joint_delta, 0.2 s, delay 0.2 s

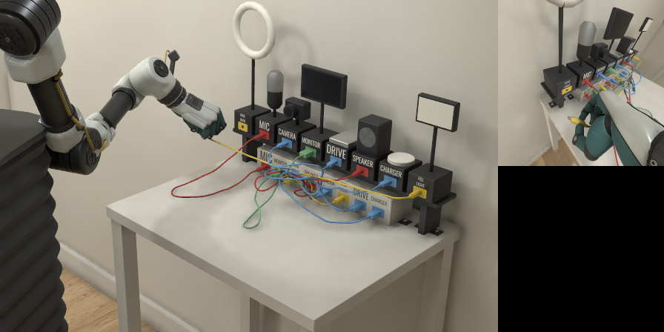R joints 22 -3 79 -40 -78 97, 561 -308 96, 42 2 -91, 4 -100 0, 0, tips 18 35 107, 19 54 109, 7 45 62, -10 43 56, -22 42 51. Torso joints 422. Base. Camera -1119 -923 809, 87 27 -41, 29 -96 1

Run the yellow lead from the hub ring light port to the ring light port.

R531498441466469591500t503523485i506478482m500500500r500499499l500500500 B500500500
